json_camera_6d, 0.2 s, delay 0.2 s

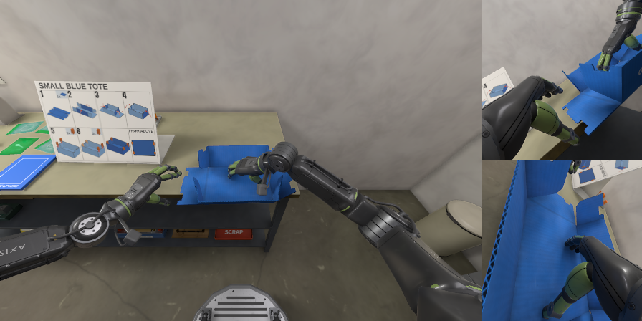R 23 83 633, 5 59 81, -90 -33 30, 96, tips 14 -23 117, 21 116 118, 4 116 119, -12 117 116, -28 114 96. L -227 89 561, 35 14 92, -29 96 -4, 92, tips 15 8 124, 20 -96 127, 4 -102 125, -13 -102 121, -27 -98 106. Base. Head 0 46. Camera 520, 0 -70 -72
{"right": {"position": [0.023, 0.083, 0.633], "rotation": [-0.437, 0.740, -0.512, -0.898, -0.325, 0.296], "gripper": 0.096, "thumb": [0.014, -0.023, 0.117], "index": [0.021, 0.116, 0.118], "middle": [0.004, 0.116, 0.119], "ring": [-0.012, 0.117, 0.116], "little": [-0.028, 0.114, 0.096]}, "left": {"position": [-0.227, 0.089, 0.561], "rotation": [0.888, 0.259, -0.381, -0.294, 0.955, -0.036], "gripper": 0.092, "thumb": [0.015, 0.008, 0.124], "index": [0.020, -0.096, 0.127], "middle": [0.004, -0.102, 0.125], "ring": [-0.013, -0.102, 0.121], "little": [-0.027, -0.098, 0.106]}, "base": [0.000, 0.000, 0.000], "head": [-0.001, 0.800]}

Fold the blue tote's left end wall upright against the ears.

{"right": {"position": [0.024, 0.088, 0.638], "rotation": [-0.436, 0.737, -0.516, -0.899, -0.327, 0.293], "gripper": 0.096, "thumb": [0.016, -0.022, 0.118], "index": [0.021, 0.116, 0.118], "middle": [0.004, 0.116, 0.119], "ring": [-0.012, 0.116, 0.116], "little": [-0.028, 0.113, 0.096]}, "left": {"position": [-0.226, 0.088, 0.563], "rotation": [0.888, 0.259, -0.381, -0.294, 0.955, -0.037], "gripper": 0.092, "thumb": [0.015, 0.008, 0.124], "index": [0.021, -0.101, 0.126], "middle": [0.004, -0.102, 0.125], "ring": [-0.013, -0.102, 0.121], "little": [-0.028, -0.102, 0.104]}, "base": [0.000, 0.000, 0.000], "head": [0.000, 0.800]}
